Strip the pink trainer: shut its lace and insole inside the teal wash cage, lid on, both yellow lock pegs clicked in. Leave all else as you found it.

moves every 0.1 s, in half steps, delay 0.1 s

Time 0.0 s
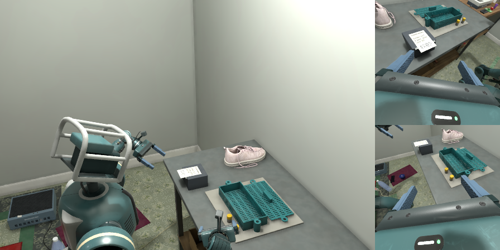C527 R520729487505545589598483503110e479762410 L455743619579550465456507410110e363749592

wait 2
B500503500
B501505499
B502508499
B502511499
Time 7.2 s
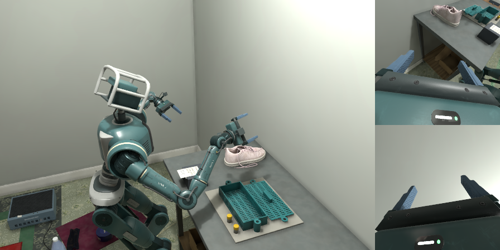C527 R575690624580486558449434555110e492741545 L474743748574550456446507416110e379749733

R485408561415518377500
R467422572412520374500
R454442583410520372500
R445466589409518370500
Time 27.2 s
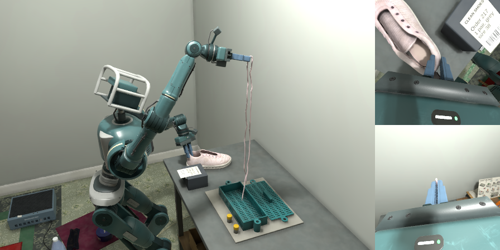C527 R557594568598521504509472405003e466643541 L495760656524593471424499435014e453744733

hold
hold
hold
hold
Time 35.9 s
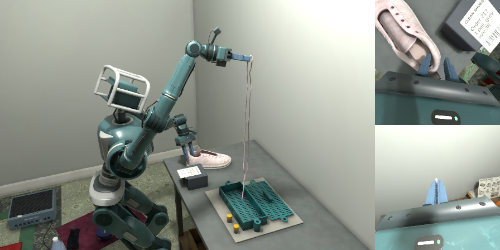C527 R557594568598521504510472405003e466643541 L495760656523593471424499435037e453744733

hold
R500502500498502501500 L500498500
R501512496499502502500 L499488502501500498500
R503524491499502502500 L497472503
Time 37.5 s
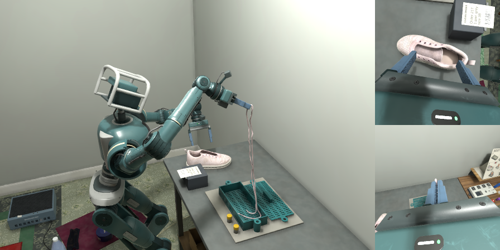C527 R558648568587550501517473405003e468659518 L514749670515584447401510488100e451736739

R483602549511494522500
R485604542509494522500
R493606519505498524500 L500500500
R501608496499500523500e511526488
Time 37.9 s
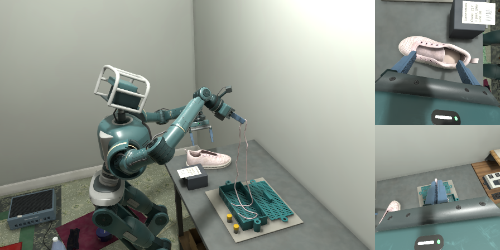C527 R555668577579561508523482404003e471663517 L514749670515584447401511489100e451736739

R508608472497500524500e508530483
R514602456494500523500e505532482
R518600447492502521500
R518598447491504519500
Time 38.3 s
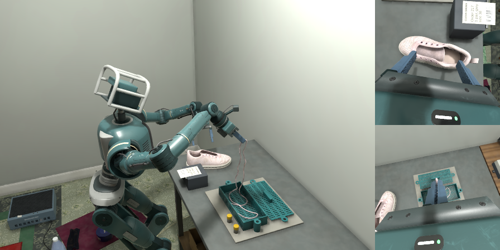C527 R557693571566575506526484405003e473672512 L514749670515584447401511488100e451736739

R516600449491502519500
R513602452492502521500
R508602471494502521500
R502600491497502518500e519520507
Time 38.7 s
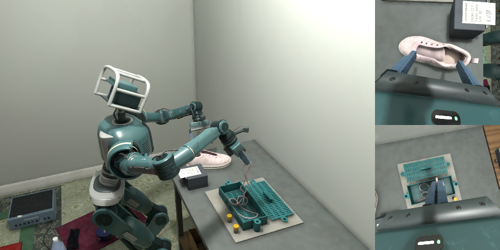C527 R560712561555583500527482405003e475677511 L514749670515584447401511488100e451736739

R496598514500500515500
R489592533502498512500
R485590542503498512500
R484586544505500509500
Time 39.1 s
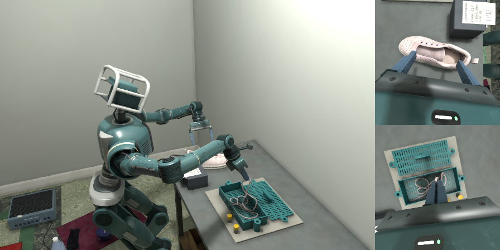C527 R559733563545589499529485405003e479682513 L514749670515584447401511488100e451736739

R487586539505500509500
R490580530503500510500e522520518
R494574516502500508500e520518517
R498566501501500504500
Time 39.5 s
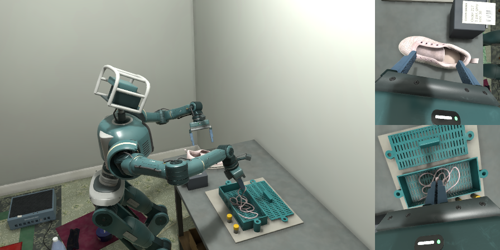C527 R556752571538592502530490405003e485688517 L514749670515584447401511488100e451736739

R503560489499498504500
R507556481
R506544484499500502500
R502532487
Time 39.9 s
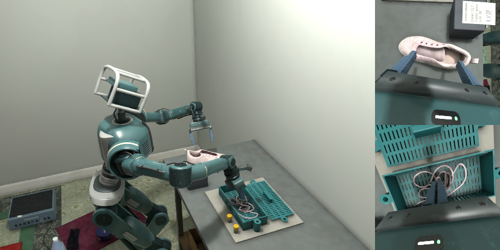C527 R557765570535594502531490405003e487693518 L514749670515584447401511488100e451736739

R502518493
hold
hold
hold
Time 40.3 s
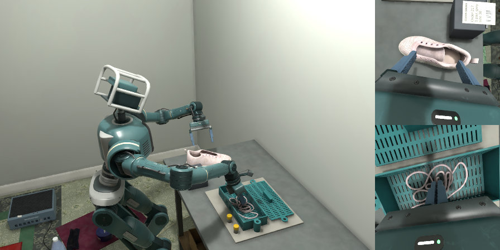C527 R557770568535594501530490405003e487695518 L514749670515584447401511488100e451736739

hold
R500500500501500502526 L505510496498500501500
R500496500 L508522491498502501500
R500484500 L514538485498502499500
R500466500 L518546482498502499500
R500444500 L520550482498504499500
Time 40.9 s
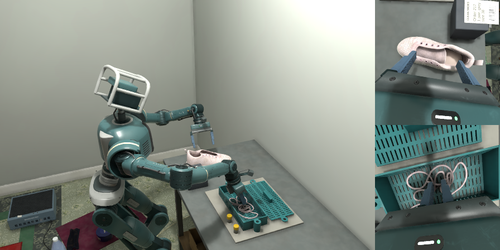C527 R557768568534594502530491405024e487694517 L516753668515583446401511489100e451738737

R501426502 L518548482498504499500
R501416502e489462499 L514540485
R498416507498498501530 L512528490498500501500
R489424526495492504500 L519508494
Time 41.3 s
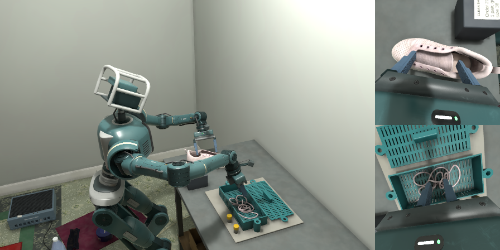C527 R557754569534594502531491405029e485688517 L519763664514582444401511492100e452743734

R476442551493482504500 L525490499499500498500
R464468575492474507500 L526470503498502492500
R458490590490468509500 L524458503496500487500
R454500599488466510500 L526454503494500487500
